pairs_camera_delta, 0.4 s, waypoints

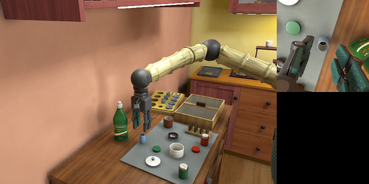R 17 156 1050, 3 93 37, -83 -18 52, 45. Camera 1408, -2 -92 -38

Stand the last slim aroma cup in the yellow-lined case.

position x=+2 y=+49 z=+22 rotation rx=-0.1 ry=+0.0 rz=+0.1
